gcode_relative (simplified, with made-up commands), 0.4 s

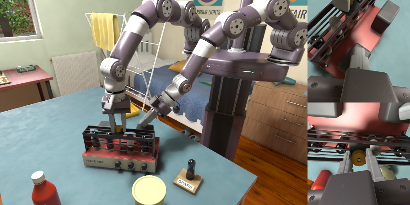R 557 -320 177, 1 0 -100, -56 83 0, 29. L 450 -274 150, 52 -52 -68, -70 -71 1, 0. Base. Camera 1017 51 573, -80 -39 -45, -45 90 1

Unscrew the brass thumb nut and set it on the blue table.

T1 G91 G1 X-0.1 Y0.0 Z0.0 A-0.6 B-0.1 C48.0 S14.1
T2 G91 G1 X0.0 Y0.0 Z0.0 A0.0 B0.0 C0.0 S0.2
